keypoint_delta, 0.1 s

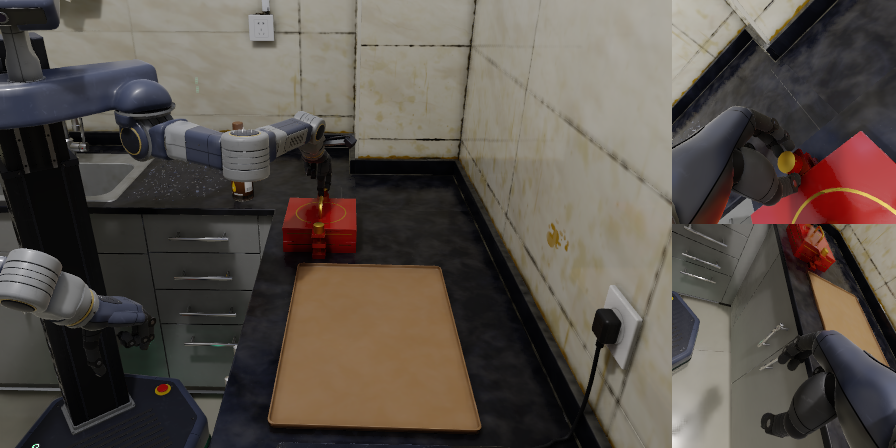R -350 593 707, 0 100 0, 54 0 84, 63, tips 15 8 124, 24 85 125, 7 85 125, -10 40 66, -21 39 60. L -34 594 1404, 0 100 -1, -15 0 -99, 26, tips 15 -26 124, 24 -68 126, 6 -67 126, -10 -40 66, -22 -40 59. Base. Camera 684, 0 45 89, 100 0 0

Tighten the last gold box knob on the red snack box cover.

R500500500t500500500i500499500m500500500l500500500 L500500501516500506484500496t501499500i500501500m500501500r500500500l500500500 B500500500
